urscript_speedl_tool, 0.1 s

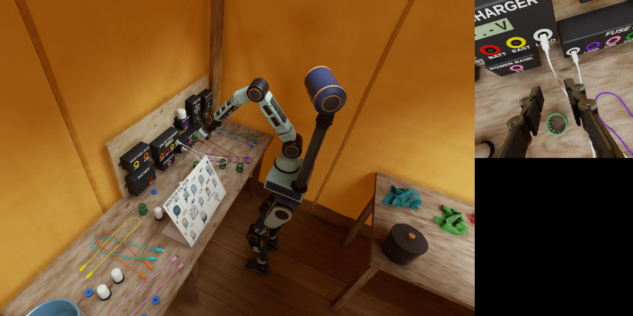R -194 1073 1309, -50 83 24, 42 0 91, 35. Base. Camera 1271, 6 67 74, 100 -9 0

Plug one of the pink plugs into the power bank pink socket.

speedl(in_tool([-0.105, -0.006, -0.062, 0.00, 0.00, 0.00]), a=5)
rq_move(190)
set_base([0.000, 0.000, 0.00])
